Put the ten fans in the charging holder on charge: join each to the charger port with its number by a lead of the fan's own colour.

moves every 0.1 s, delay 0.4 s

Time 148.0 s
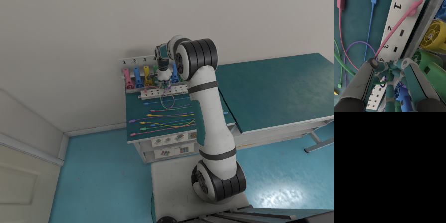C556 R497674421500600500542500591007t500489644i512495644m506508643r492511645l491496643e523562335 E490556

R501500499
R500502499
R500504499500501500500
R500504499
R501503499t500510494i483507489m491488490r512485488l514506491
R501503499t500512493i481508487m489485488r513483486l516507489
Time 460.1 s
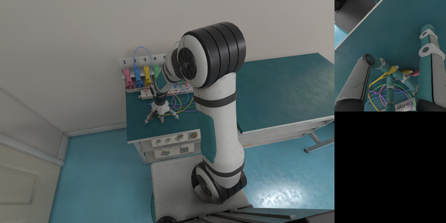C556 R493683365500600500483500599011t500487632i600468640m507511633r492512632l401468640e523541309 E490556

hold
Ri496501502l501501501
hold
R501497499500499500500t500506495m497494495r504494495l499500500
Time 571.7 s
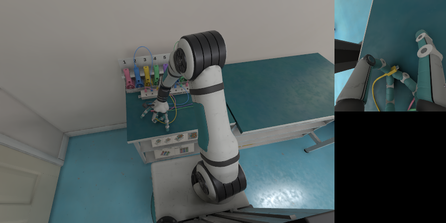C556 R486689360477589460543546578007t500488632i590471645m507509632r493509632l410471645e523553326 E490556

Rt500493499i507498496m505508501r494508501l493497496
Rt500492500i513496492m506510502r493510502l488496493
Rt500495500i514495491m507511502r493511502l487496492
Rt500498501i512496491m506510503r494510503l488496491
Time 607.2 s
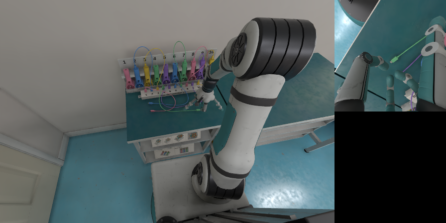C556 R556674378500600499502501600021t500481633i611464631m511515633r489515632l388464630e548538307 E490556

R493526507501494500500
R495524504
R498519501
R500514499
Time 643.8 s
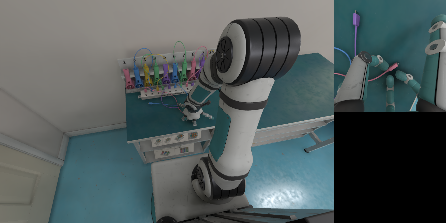C556 R542687367515596525454529416024t500480632i612464629m512517632r488516632l387464629e539537304 E490556

R501484503489502511500t500503498i499500502m498497498r502497499l503501503
R501488502492502511500t500500501i500500501m501500500r500500501l501500500
R501492501496501508500t500499501m501501501l499500499
Ri501500499r499501501
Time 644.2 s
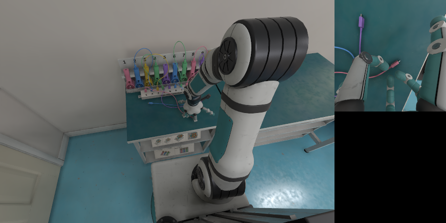C556 R542680369515598512455518413021t500481632i612464630m511515632r489515632l388464629e540536302 E490556

hold
hold
Ri502499498
hold
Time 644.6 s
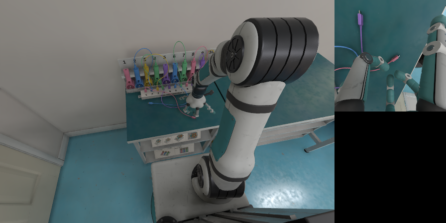C556 R542675369500600500451500413020t500482632i612464630m511514632r489515633l389464630e543536302 E490556

hold
R500506499500499500500i501500499
R500514498500498500500
R501522497500496500500
R501525497500496500500
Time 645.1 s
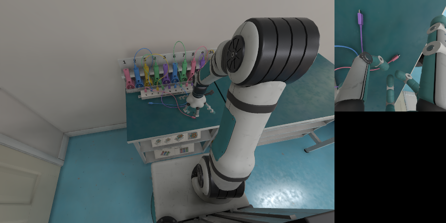C556 R542675370500600500451500413021t500481633i612463630m511515633r489515633l387464629e543536302 E490556

R501522497
R502515499501499500500i502499498
R503507502
R503501504
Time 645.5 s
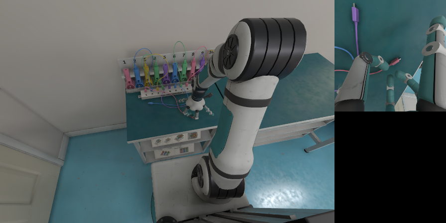C556 R542682369500600500455500411021t500481633i611464631m511515633r489515633l387464629e543538306 E490556

R503500504
R503500505
R503500505
R503500504
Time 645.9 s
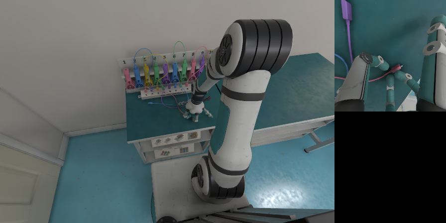C556 R543688369500600500456500410021t500481633i613463629m511515632r489515633l387464629e543541312 E490556

R503501504
R503502505
R503502504
R502503501m501501502
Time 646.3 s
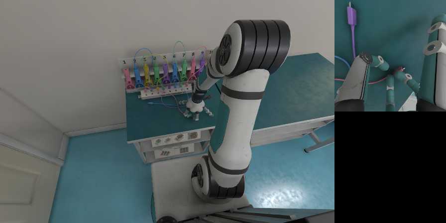C556 R543688372500600500456500410021t500481633i613463629m510515632r489515633l387464629e543541313 E490556

hold
R501500499
hold
hold
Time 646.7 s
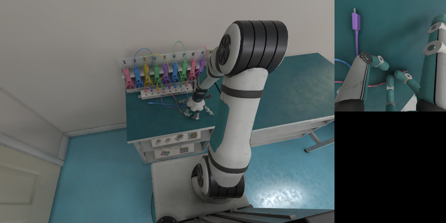C556 R544688374500600500456500410020t500481633i613463629m511514632r489515633l387464629e544542315 E490556

R501502499m502502502
hold
R501502500
R502502502
R502502503m502503503
R503502503
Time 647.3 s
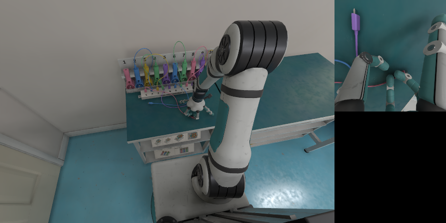C556 R545689374500600500456500410020t500481633i613463629m510514632r489515633l387464629e544542315 E490556

R503502503m502502503
R503502503
R502502502m502501502
R501502501m502500501
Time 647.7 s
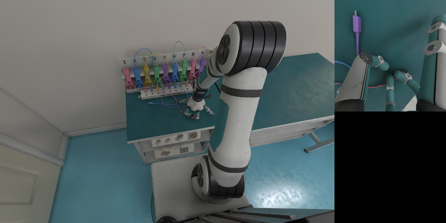C556 R545689375500600499456500410021t500481633i613463629m510515632r489515633l387464629e544543316 E490556

R501502500
Rm501500501
Rm501500501
hold
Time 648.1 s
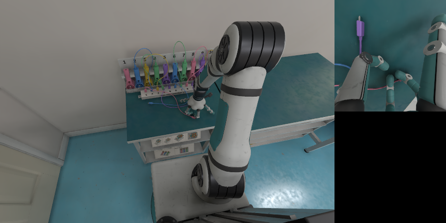C556 R546689376500600499456500410022t500481633i613463629m511517634r489515633l387464629e544543317 E490556

Rm501501501
hold
Rm500501501
hold
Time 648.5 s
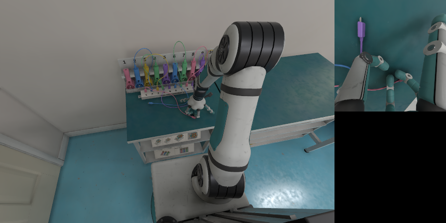C556 R546689377500600499456500410021t500481633i613463629m512515633r489515633l387464629e544544317 E490556

R500498499m500502500
R500496497
R498493491
R496491484m500500499
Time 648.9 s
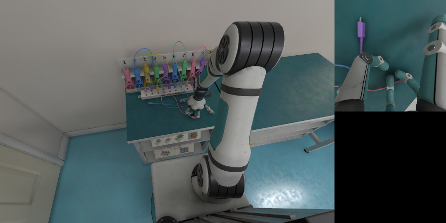C556 R546689377500600500456500410021t500481633i613463629m512514633r489515633l387464629e544544317 E490556

R494493477
R493496475
R496498484
hold
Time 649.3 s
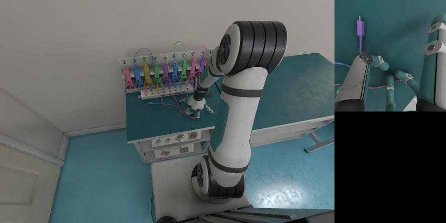C556 R546688375500600500456500410022t500481633i613463629m512516633r489515633l387464629e544542315 E490556

R501499499
hold
hold
hold
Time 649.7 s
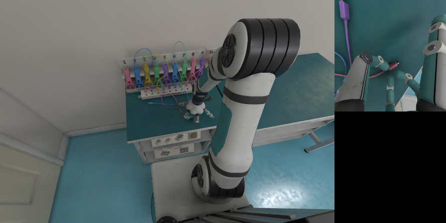C556 R543686367500600501456501410021t500481633i613463629m511515632r489515633l387464629e543539309 E490556

R501503498
R501507497
R501509498
R501509499t500502500m499499500r501498500
R501509499t500505500m497496500r503496500
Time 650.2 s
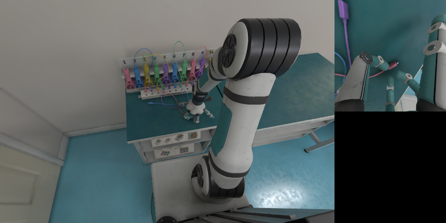C556 R543686366500600500456500410021t500481633i613463629m511515632r489515633l387464629e543539309 E490556

R500507499t500505500
R500504499t500505500m497496500r503496500
Rt500505500m497496500r503496500l501500501
Rt500504500
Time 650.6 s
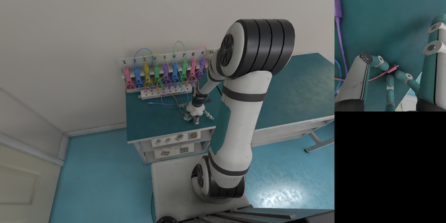C556 R543689366500600500456500410021t500482633i613463629m511515632r489515633l387464629e543540312 E490556

R501502499499500500500t500499500r500500501
Rt500502499i499500501m499498499r501498499l502500501
Rt500504497i497501503m498497497r503497497l504501504
Rt500506497i493502506m497496497r504496497l506502505
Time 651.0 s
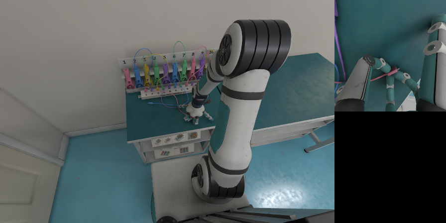C556 R543691366500600501456500410009t500488632i613463629m508511632r493510632l386463628e543541313 E490556

Ri492503507
R501500499t500505497r503496497l508503507
R501497499i494502505l510503509
R501492499
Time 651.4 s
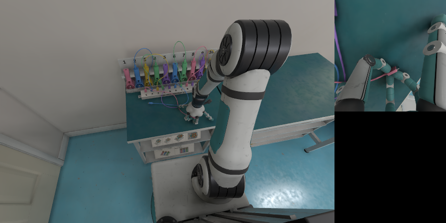C556 R543691366499600500456500410007t500489632i612463630m507510632r493509632l386463628e543541313 E490556

R500488498499501499500t500505496i494502505l508502506
R496482495499503499500i494502505
R490477491499506500500l504501503
R484468488499510500500i498501501l504501503
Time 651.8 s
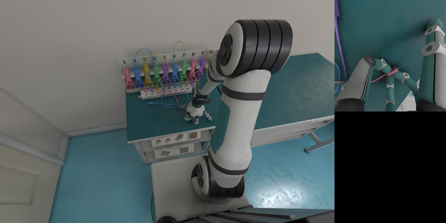C556 R543690366499600501456500410007t500489632i607465634m507510632r494509633l392465633e543541312 E490556

R479462485500512500500
R473464482500514500500i498500501l500500499
R467469481500515500500i496501502
R463476481499516500500i495501503
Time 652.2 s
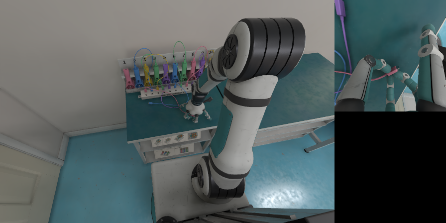C556 R541683364500600500452500412007t500489632i600468640m507510632r494509633l399467639e542537305 E490556

R460481480499516501500
R457486479499515501500i496501502
R456490479500515501500
R456493480500516501500
